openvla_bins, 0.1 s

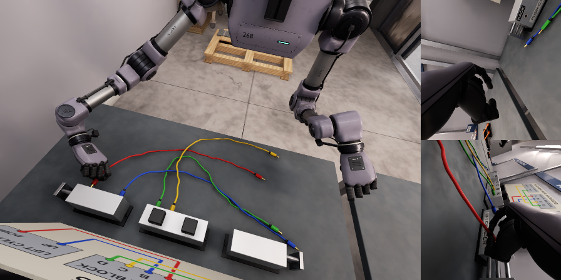R -400 146 664, -12 97 21, 92 19 -35, 2, tips 15 33 108, 22 56 110, 5 46 63, -12 43 56, -28 40 51. L 456 166 601, 46 74 48, 31 -65 70, 11, tips 16 -28 109, 23 -65 109, 5 -43 74, -11 -40 66, -27 -38 60. Base. Camera 700, 9 -60 -79

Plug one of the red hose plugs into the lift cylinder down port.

128 129 127 128 128 128 1 128 128 128 128 128 128 128 128 128 128 128 128 128 128 128 128 128 128 128 128 128 30 128 128 128 128 128 128 128 128 128 128 128 128 128 128 128 128 128 128
